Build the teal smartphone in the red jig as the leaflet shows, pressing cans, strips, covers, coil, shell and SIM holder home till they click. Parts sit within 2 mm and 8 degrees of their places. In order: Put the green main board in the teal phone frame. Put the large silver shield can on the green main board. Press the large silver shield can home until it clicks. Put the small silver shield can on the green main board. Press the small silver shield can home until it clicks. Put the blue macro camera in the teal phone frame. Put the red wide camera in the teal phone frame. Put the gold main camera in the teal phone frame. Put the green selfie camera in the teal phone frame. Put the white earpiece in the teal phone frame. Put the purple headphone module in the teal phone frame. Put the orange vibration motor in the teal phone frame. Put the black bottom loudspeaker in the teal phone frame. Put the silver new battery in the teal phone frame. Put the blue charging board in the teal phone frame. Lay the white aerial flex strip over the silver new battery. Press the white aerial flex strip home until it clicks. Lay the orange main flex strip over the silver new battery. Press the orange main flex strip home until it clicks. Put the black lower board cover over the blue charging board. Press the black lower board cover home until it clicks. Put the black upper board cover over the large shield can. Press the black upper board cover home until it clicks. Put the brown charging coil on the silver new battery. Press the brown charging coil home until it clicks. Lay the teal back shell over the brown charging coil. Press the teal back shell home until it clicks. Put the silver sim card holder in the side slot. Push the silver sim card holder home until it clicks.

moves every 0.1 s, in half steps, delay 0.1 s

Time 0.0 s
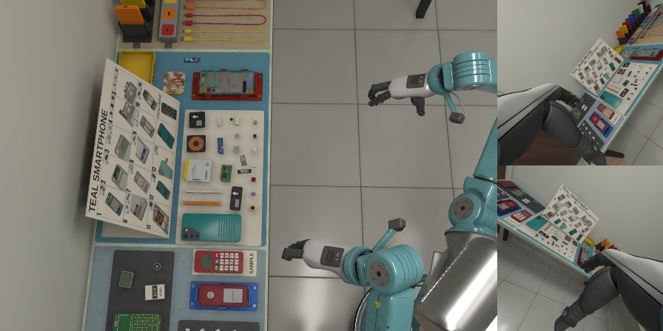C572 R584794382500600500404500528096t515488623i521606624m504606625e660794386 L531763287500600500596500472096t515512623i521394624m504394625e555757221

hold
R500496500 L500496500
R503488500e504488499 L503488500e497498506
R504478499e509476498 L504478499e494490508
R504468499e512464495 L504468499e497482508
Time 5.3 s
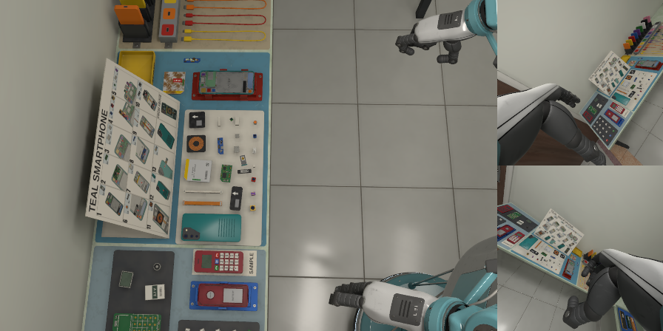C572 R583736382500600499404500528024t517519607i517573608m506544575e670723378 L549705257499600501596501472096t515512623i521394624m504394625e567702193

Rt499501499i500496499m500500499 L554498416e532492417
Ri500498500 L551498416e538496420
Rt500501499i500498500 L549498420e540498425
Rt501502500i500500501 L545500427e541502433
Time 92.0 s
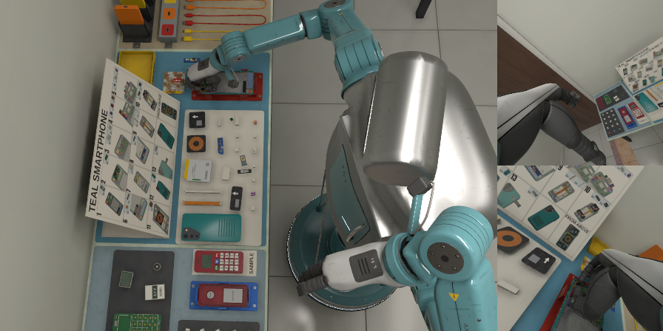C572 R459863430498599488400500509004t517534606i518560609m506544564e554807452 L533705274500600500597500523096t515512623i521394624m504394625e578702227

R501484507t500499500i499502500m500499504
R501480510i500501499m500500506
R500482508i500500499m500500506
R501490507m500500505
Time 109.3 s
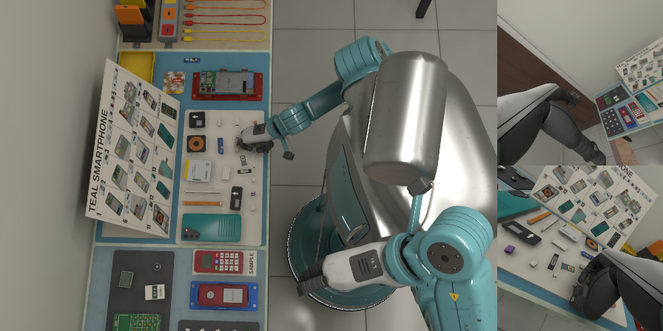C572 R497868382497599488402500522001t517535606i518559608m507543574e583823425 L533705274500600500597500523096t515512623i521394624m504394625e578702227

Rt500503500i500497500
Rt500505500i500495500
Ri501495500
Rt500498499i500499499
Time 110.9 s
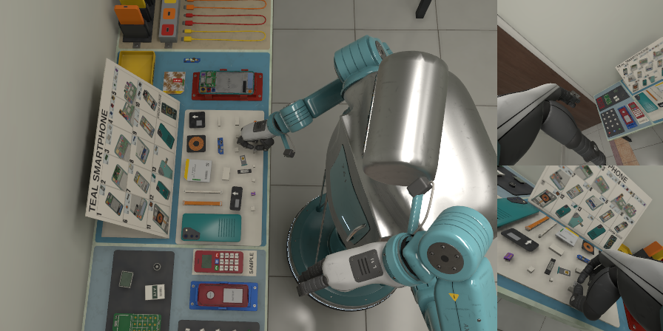C572 R497863382497599488402499522000t518536606i519556608m507544565e582823426 L533705274500600500597500523096t515512623i521394624m504394625e578702227

R494490505500498500500
R490482512
R479478530500498500500
R468480545
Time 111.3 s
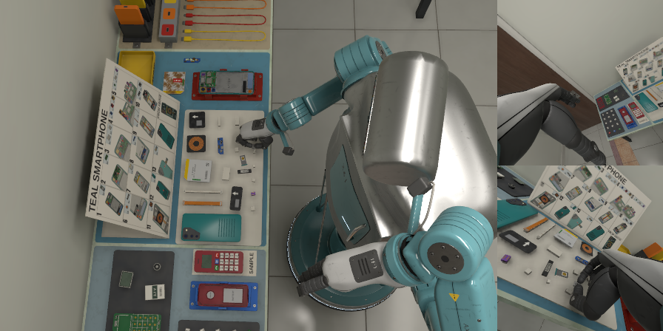C572 R496861384497599488402500521000t518536606i519556608m507543565e580822429 L533705274500600500597500523096t515512623i521394624m504394625e578702227

R456480562501496499500
R448484574e457470560
R444488578500496500500
R444492578500496500500
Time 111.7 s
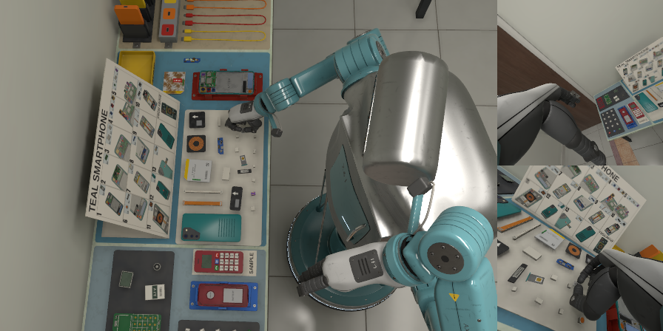C572 R486857398498599488402500519000t518536606i519556608m507543565e572816441 L533705274500600500597500523096t515512623i521394624m504394625e578702227

R442494579500496500500
R442496579500496500500
R442500579500496500500
R445502580500496500500
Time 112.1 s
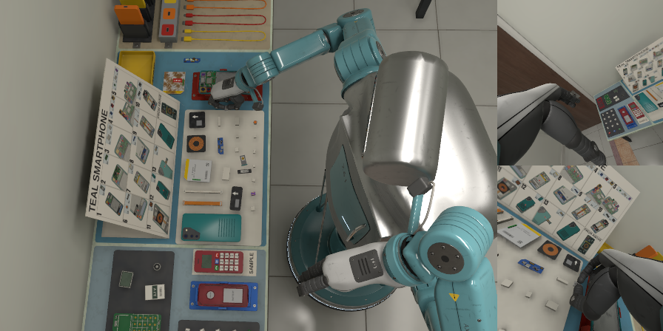C572 R474856415499599488401501515000t518536606i519556608m507543565e564809449 L533705274500600500597500523096t515512623i521394624m504394625e578702227

R448506574500496500500
R451508568
R457510560501498501500
R465514551501498501500
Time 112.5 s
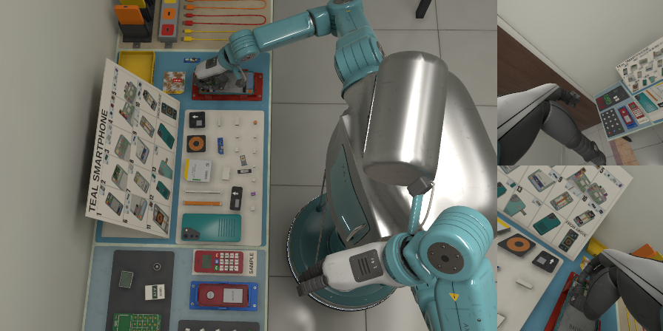C572 R463857431499599487401501513000t518536606i519556608m507543565e557804454 L533705274500600500597500523096t515512623i521394624m504394625e578702227

R474516537
R483516526500498500500
R491514514
R495512507
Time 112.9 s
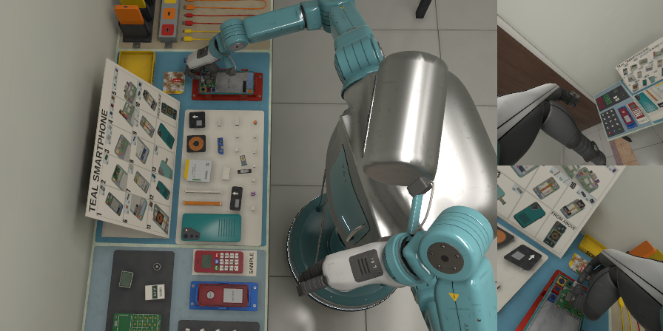C572 R458861439499599487401501511000t518536606i519556608m507543565e554803455 L533705274500600500597500523096t515512623i521394624m504394625e578702227

hold
hold
hold
R503506500501500501500
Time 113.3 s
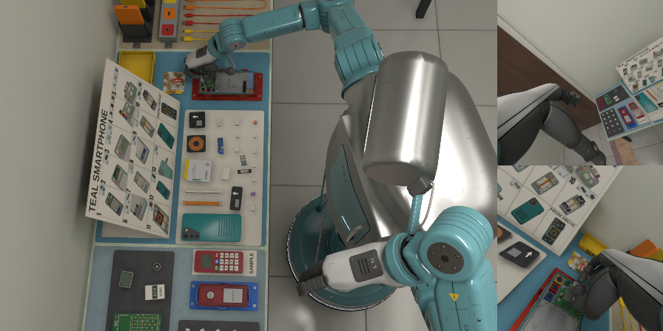C572 R458862439499599488401501511000t518536606i519556608m507543565e553803454 L533705274500600500597500523096t515512623i521394624m504394625e578702227

R503512500
R503510500
R500504500500502500500
R500502500
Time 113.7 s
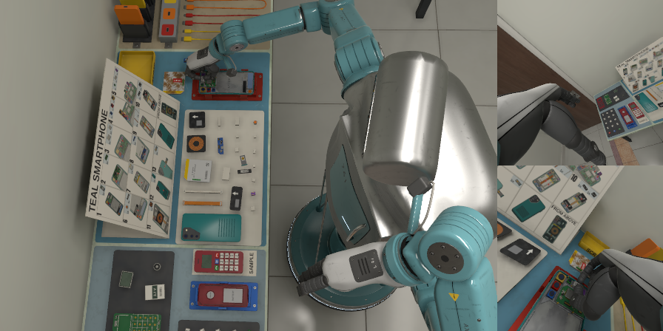C572 R458863439499599488401500512000t518536606i519556608m507543565e554804454 L533705274500600500597500523096t515512623i521394624m504394625e578702227

hold
hold
Rt501502499i500498499
Rt500499500i500499500
Ri500501500
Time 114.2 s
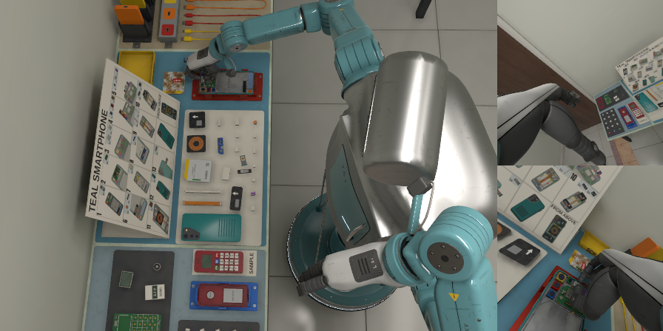C572 R458864439499599488401500512000t518536606i519556608m507543565e554804454 L533705274500600500597500523096t515512623i521394624m504394625e578702227

Rt500498500i500502500
hold
Rt500500501i500503500m500500503
R500498500t500501500m500500505
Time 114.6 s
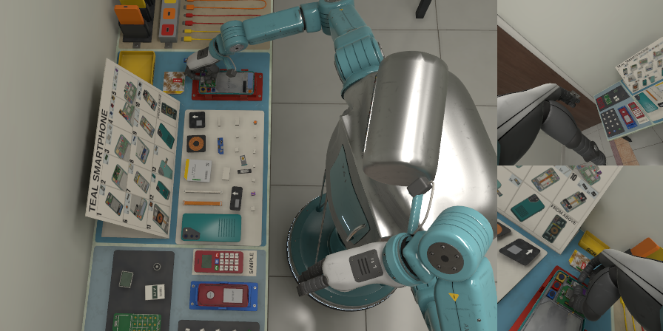C572 R458864439499599488401500512001t518534606i519558608m507543566e554804454 L533705274500600500597500523096t515512623i521394624m504394625e578702227

R501494501t500501500
R501488504m500500503
R500480508m500500503
R500480508i499500500m500500503
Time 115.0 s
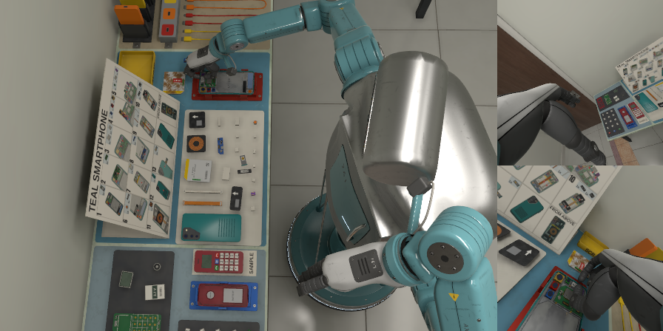C572 R459861440498599488401500512001t518535606i519559608m507543571e554803455 L533705274500600500597500523096t515512623i521394624m504394625e578702227

R500486508m500500503
R501494507
hold
R500500500
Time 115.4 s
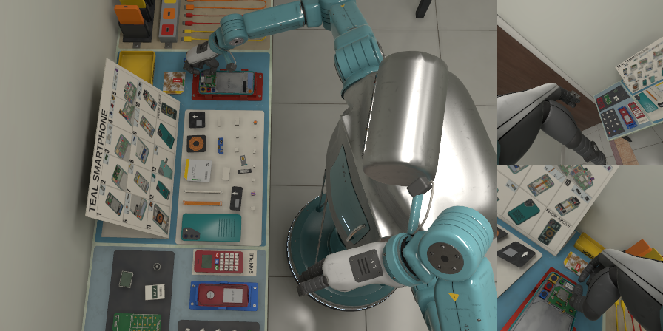C572 R459859441499599488401500512001t518535606i518559608m507543574e555801455 L533705274500600500597500523096t515512623i521394624m504394625e578702227

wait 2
R503492492t500498500i500501500
R508484482500498500500
R517482463500496500500i500501500
R525484445500496500500
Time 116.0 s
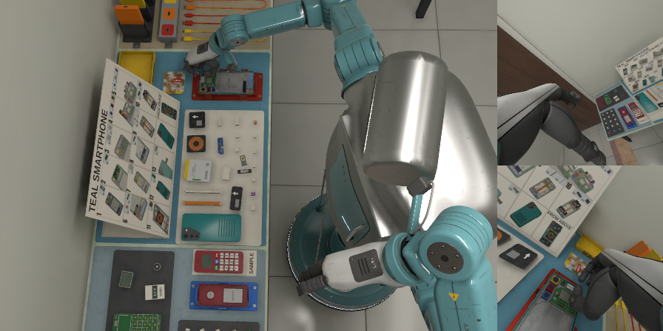C572 R460857439499599488401500511003t518534606i518560608m507543574e556801455 L533705274500600500597500523096t515512623i521394624m504394625e578702227

R532488425500494500500e519510494
R538490411500494500500
R541494406500494500500
R540498404500494500500
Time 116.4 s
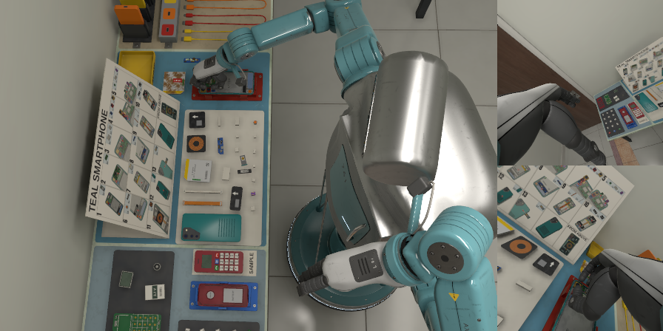C572 R467854422499599489400500507004t518533606i518561608m507543574e560805453 L533705274500600500597500523096t515512623i521394624m504394625e578702227

R540498404499492499500
R540500404499492499500
R541502406500494500500
R541504406500494500500
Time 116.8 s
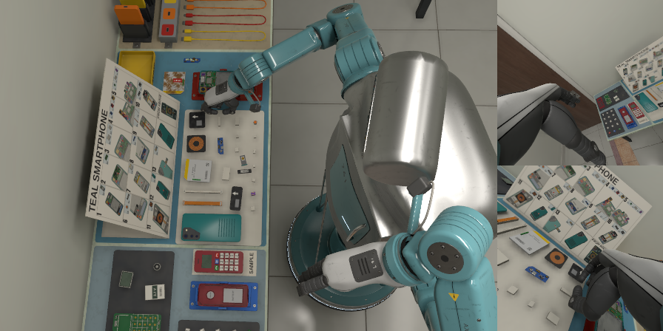C572 R475854401499599488400500502004t518533606i518561608m507543574e561813446 L533705274500600500597500523096t515512623i521394624m504394625e578702227

R541506406499492499500
R541508406499492499500
R538510406500494500500
R538510406500494500500
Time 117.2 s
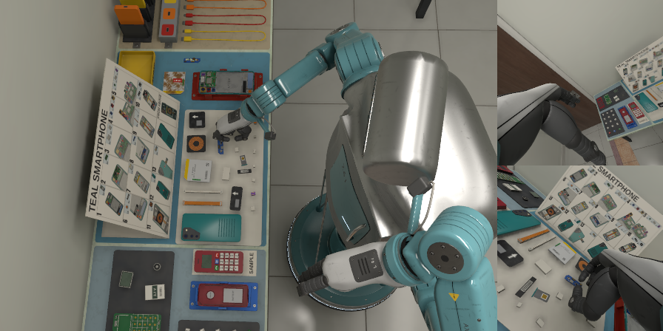C572 R484855381500599488400500497004t518533606i518561608m507543574e561822435 L533705274500600500597500523096t515512623i521394624m504394625e578702227

R538512411499494499500
R535514420497494500500
R530516432499494501500
R525516442500494500500e505516463
